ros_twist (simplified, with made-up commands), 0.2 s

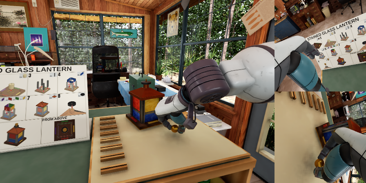R 634 -365 46, 12 -51 -85, 97 23 0, 11, tips 21 35 153, 24 77 155, 9 54 81. L 740 171 348, 0 0 -100, -100 0 0, 119, tips 22 14 152, 30 -130 154, 6 -130 154. Base. Camera 319 20 311, 79 -55 -26, -57 -82 0

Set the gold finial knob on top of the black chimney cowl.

right_twist: {linear: {x: 0.000, y: -0.006, z: 0.011}, angular: {x: 0.50, y: 0.10, z: -0.18}}
right_gripper: {position: 0.000}
right_thumb: {thumb_x: 0.000, thumb_y: 0.000, thumb_z: 0.000}
right_index: {index_x: 0.000, index_y: 0.000, index_z: 0.000}
right_middle: {middle_x: 0.000, middle_y: 0.000, middle_z: 0.000}
left_twist: {linear: {x: 0.000, y: 0.000, z: 0.000}, angular: {x: 0.00, y: 0.00, z: 0.00}}
left_gripper: {position: 0.119}
left_thumb: {thumb_x: 0.000, thumb_y: 0.000, thumb_z: 0.000}
left_index: {index_x: 0.000, index_y: 0.000, index_z: 0.000}
left_middle: {middle_x: 0.000, middle_y: 0.000, middle_z: 0.000}
cmd_vel: {linear: {x: 0.000, y: 0.000}, angular: {z: 0.00}}
